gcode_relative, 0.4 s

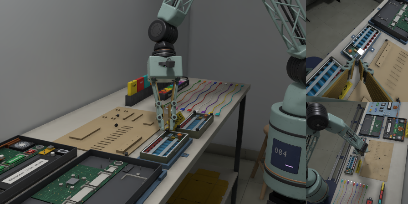R 605 -201 871, 23 36 -90, 84 -54 0, 17. Base. Camera 1403 696 1299, -61 -74 -28, -78 63 2

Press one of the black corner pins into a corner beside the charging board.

G91 G1 X3.1 Y-7.6 Z19.2 A3.1 B2.6 C-7.2 S16.7
